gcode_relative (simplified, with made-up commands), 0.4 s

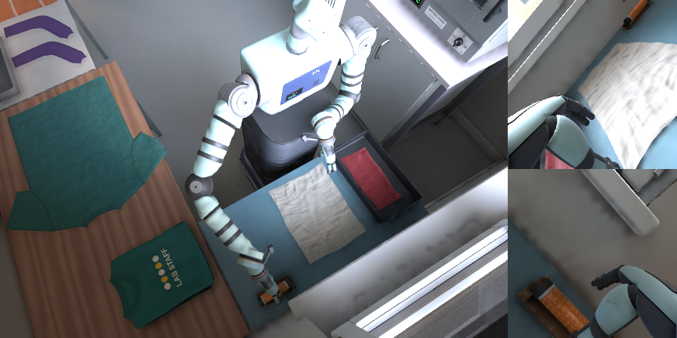R 598 -431 89, 16 1 -99, 99 3 16, 81, tips 12 -11 103, 17 86 105, 3 90 105. L 294 5 90, 0 1 -100, -100 7 0, 66, tips 13 0 105, 18 -79 105, 3 -79 105. Base. Camera 542 -439 1258, -30 14 -94, 50 86 -3

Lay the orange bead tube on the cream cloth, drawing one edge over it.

T1 G91 G1 X1.9 Y-3.9 Z-1.9 A0.0 B0.0 C-0.4 S80.6
